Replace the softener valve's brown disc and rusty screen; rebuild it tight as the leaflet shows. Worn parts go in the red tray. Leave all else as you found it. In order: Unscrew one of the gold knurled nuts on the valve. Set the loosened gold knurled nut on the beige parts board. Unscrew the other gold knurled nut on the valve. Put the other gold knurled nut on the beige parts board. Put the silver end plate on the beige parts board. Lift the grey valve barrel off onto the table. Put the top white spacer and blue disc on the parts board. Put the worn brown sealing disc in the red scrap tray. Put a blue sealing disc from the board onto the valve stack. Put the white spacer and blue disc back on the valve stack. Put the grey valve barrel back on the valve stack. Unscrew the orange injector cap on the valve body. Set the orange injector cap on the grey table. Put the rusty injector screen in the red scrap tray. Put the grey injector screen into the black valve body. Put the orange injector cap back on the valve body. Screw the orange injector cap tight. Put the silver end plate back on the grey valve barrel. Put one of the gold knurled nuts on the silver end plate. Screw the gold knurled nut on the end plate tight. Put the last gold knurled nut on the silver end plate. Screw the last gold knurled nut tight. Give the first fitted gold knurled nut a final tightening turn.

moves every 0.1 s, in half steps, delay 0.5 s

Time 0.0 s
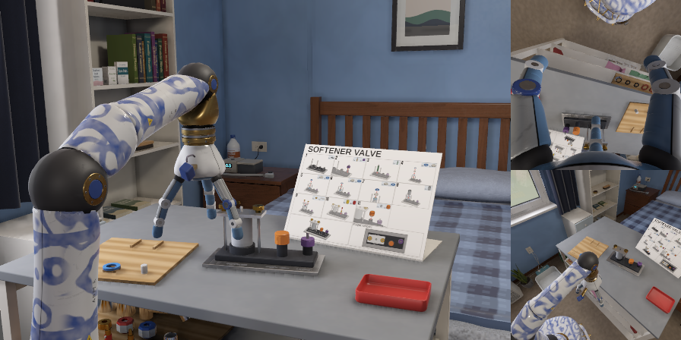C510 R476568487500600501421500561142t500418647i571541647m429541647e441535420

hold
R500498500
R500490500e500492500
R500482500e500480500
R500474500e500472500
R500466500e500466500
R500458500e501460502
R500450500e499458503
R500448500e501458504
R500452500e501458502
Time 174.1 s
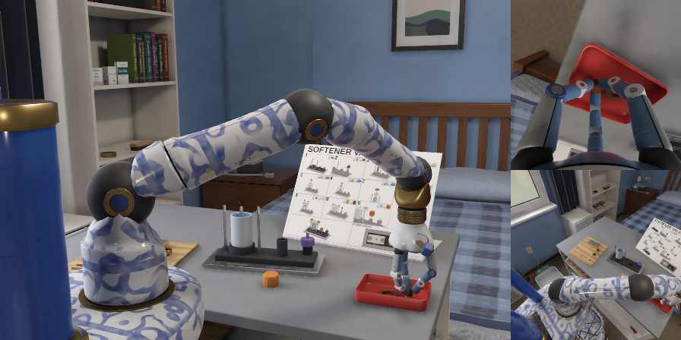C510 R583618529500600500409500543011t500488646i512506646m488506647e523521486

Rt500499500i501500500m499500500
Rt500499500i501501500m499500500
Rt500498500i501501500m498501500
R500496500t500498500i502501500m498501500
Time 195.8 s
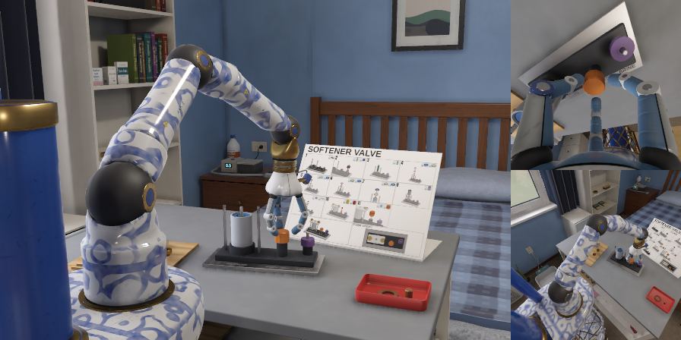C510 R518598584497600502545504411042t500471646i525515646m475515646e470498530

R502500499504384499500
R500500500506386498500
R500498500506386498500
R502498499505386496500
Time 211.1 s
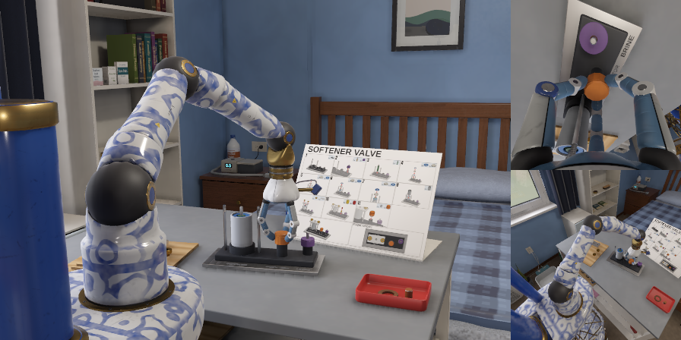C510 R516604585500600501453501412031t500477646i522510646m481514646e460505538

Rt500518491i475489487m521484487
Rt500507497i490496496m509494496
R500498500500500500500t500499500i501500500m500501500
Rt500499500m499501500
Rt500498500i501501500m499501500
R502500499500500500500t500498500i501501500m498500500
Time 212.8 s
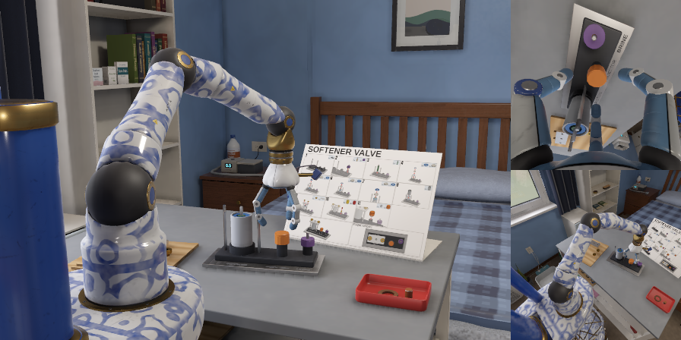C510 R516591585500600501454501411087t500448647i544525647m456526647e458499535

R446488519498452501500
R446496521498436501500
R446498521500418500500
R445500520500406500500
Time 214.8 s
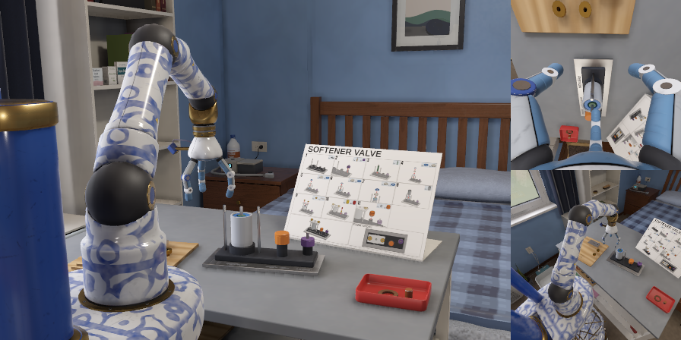C510 R466579602501600500562499579105t500439647i552530647m448530647e452489527

R454532515500386500500
R457536516500384500500
R457536516500384500500
R457536516500386500500
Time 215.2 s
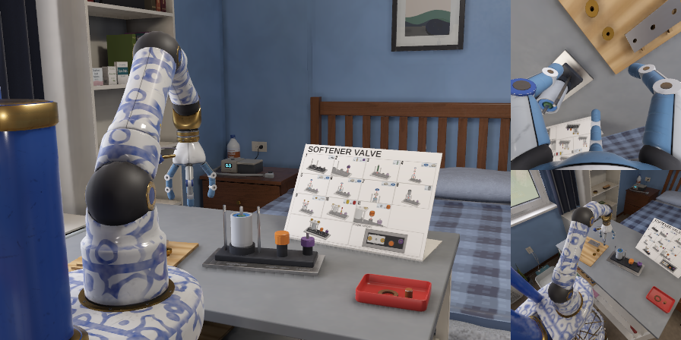C510 R454584607500600500470500595105t500439647i552530647m448530647e453493531

R457536516501386502500
R458538514501386502500
R458536514500388500500
R457538516500390500500
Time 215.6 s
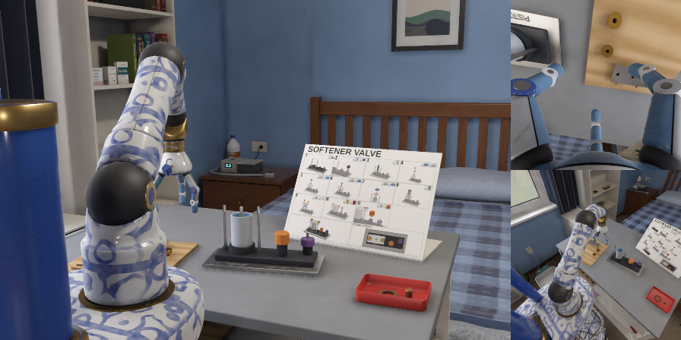C510 R445591610500600500413500549105t500439647i552530647m448530647e454497534

R457538516501400502500
R457536516501414502500
R457536513503432500500
R457536513502446499500
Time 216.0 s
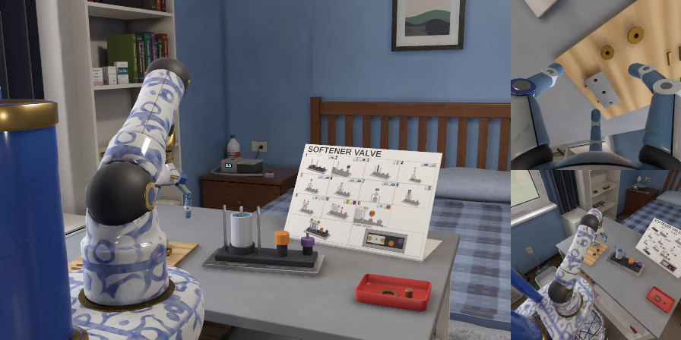C510 R436599613500600500406500466105t500439647i552530647m448530647e455505539

R466528511500464500500
R476520508501478502500
R488510504503490500500
hold
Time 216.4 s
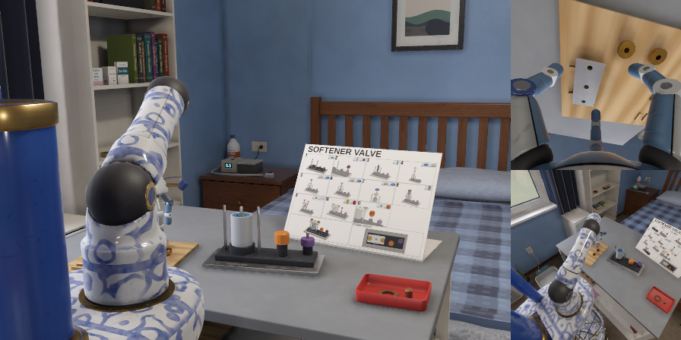C510 R427607617500600500450500413105t500439647i552530647m448530647e454515545

R500500500500500500500
hold
hold
R498514501t500505500i499499500m502499500
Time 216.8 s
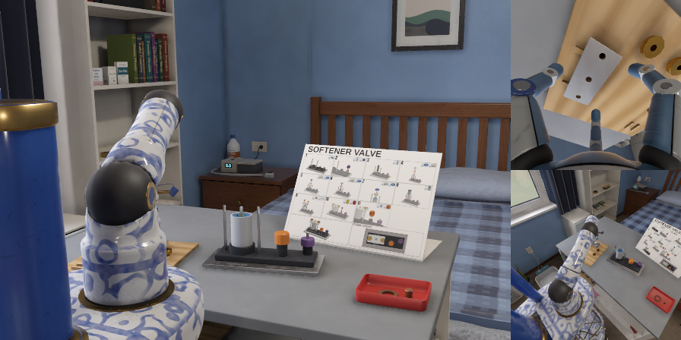C510 R420612619500600500473500404105t500439647i552530647m448530647e450522548

R498526501t500511500i494496500m507496500
R498528501t500514500i490494500m510494500
R500522500t500509500i490494500m510494500
R502512499i490494500m510494500
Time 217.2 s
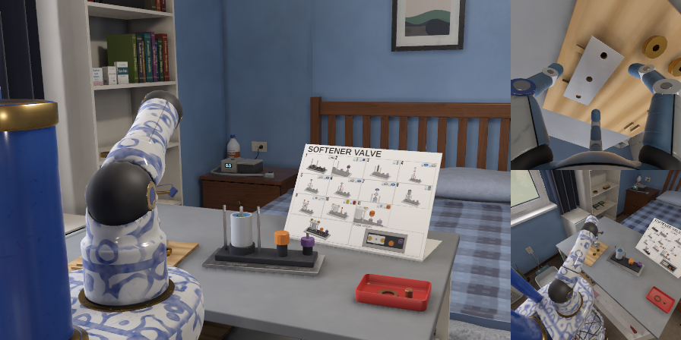C510 R420613619500600500473500404105t500439647i552530647m448530647e450522548

R503504500t500502500i490494500m510494500
Rt500505500i490494500m510494500
R500500500500502500500t500502500i498499500m502499500
Rt500508499i495496499m505496499
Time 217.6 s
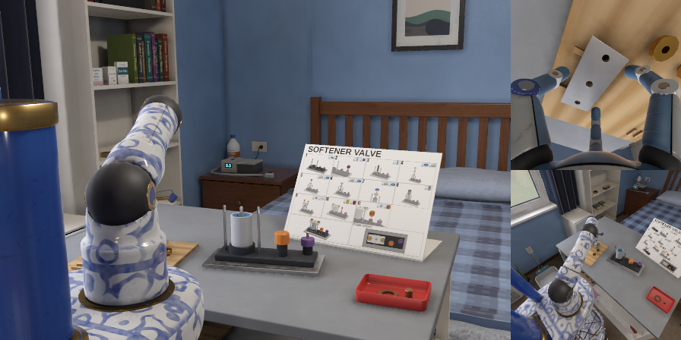C510 R420618619500600500473500404084t500452647i544526647m456525647e449526549

Rt500514498i490492497m510492497
Rt500516497i487490496m512490496
R500500500t500518497i486489496m514488496
Rt500519496i490488496m511488496
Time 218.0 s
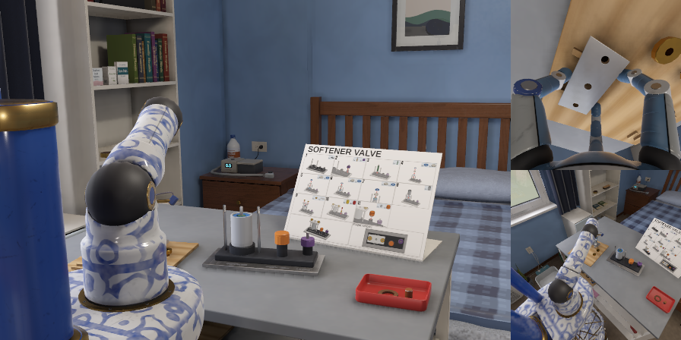C510 R420619619500600500472500404071t500453647i536522647m465521647e449526549

Rt500517497i494488497m507488497
R500498500i495487498m505487498
R502486499
R508468497i496487498m505486498
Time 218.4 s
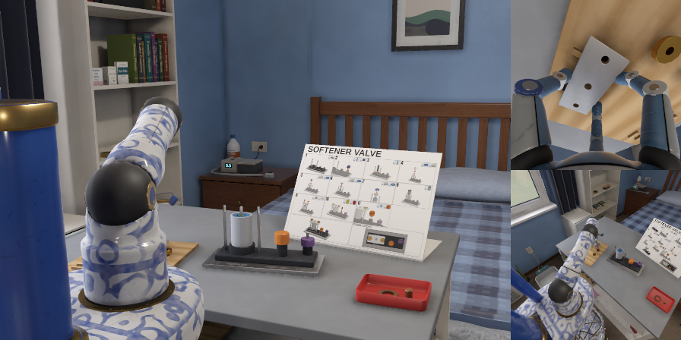C510 R420619619500600500472500404063t500454647i529521645m471521645e449526549

R527446489
R550430480i497487497m504486497
R571420471
R586418464500498500500
R595418463i499487498m502486497
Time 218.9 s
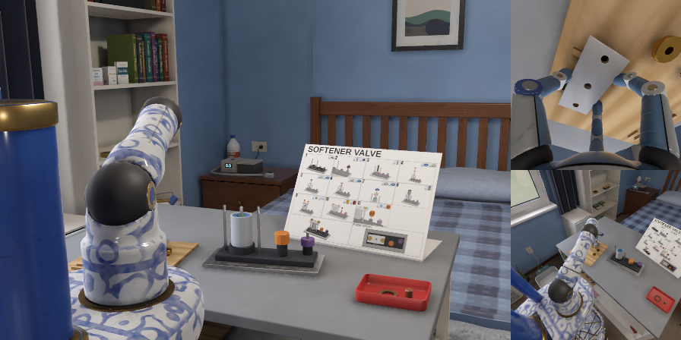C510 R420618619500600500472500404062t500453647i529520646m471520646e449525549

R596420461
R601424461
R604430458
R610446456
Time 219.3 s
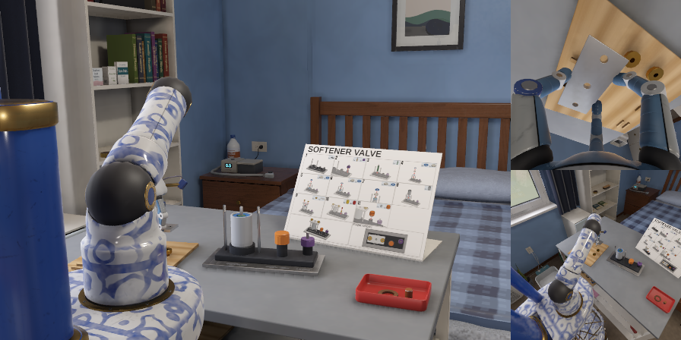C510 R432602614500600501472501404062t500452647i529519646m471519646e460509541

R613464454
R610486456
R602502459498498501500
R584512466
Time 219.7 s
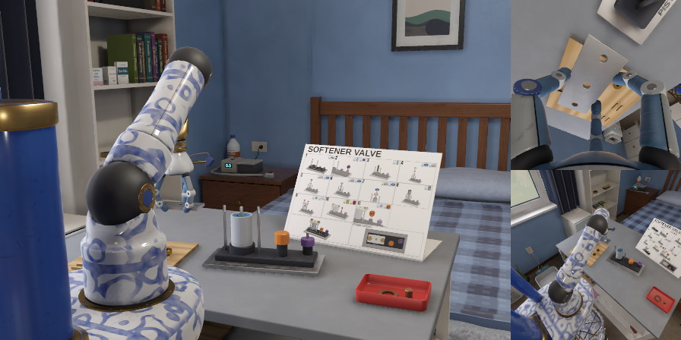C510 R453586606500600501473501404063t500452647i530518646m471518646e471496528

R565512473499500498500
R544510482
R527506489
R514504495
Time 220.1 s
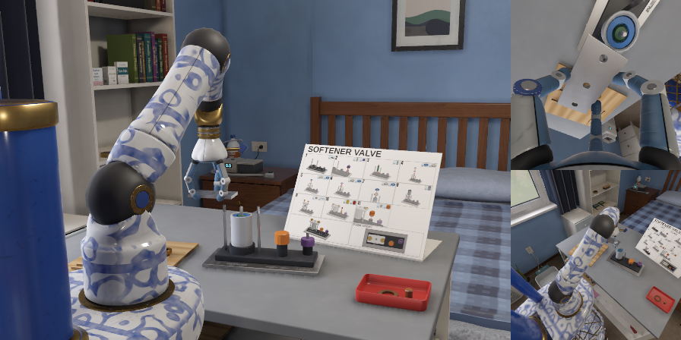C510 R476580596500600501473501404063t500452647i530518646m471518646e481491518

hold
hold
hold
hold
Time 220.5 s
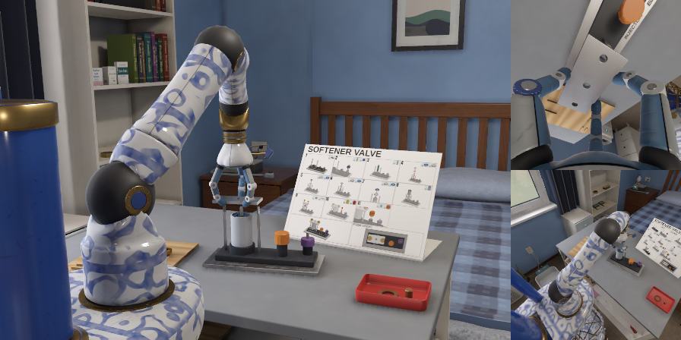C510 R488582591500600500474500404063t500452647i530518646m471518646e485491515

R499498498
R498500497
R498504497
R499508498
